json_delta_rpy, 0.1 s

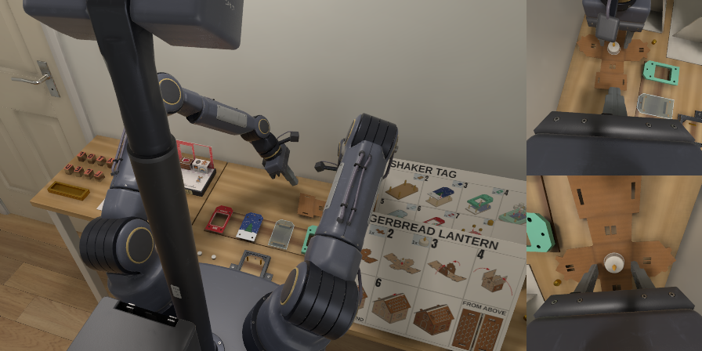R 598 -199 37, 0 0 -100, 99 13 0, 60. L 569 -41 123, 7 -54 -84, -99 -13 0, 0. Base. Camera -309 -215 974, 70 22 -68, 30 -95 0

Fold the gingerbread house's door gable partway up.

{"right": {"position": {"x": -14.4, "y": -3.0, "z": 9.5}, "rotation": {"roll": -0.3, "pitch": -1.6, "yaw": 0.0}}, "left": {"position": {"x": 4.3, "y": -15.5, "z": -11.9}, "rotation": {"roll": -3.1, "pitch": -0.4, "yaw": 0.0}}}
